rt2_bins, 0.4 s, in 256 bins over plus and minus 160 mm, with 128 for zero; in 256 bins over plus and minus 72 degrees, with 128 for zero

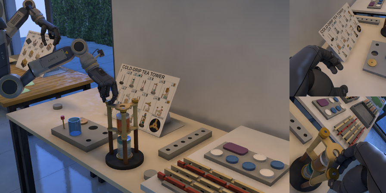R 431 -479 265, 0 -1 -100, 40 -92 0, 18, tips 17 29 124, 23 64 125, 6 60 124, -10 43 56, -22 42 51. L 463 158 396, -24 -35 -91, -82 58 0, 32, tips 15 -24 124, 24 -70 125, 6 -70 125, -10 -40 66, -21 -39 60. Base. Camera -240 -1643 772, 56 76 -35, 80 -60 -2

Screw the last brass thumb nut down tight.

0 129 129 128 128 128 128 188 122 109 134 130 140 131 128 136 130 128 128 128 128 128 128 128 128 128 128 128 128 170 128 128 128 128 128 128 128 128 128 128 128 128 128 128 128 128 128 128
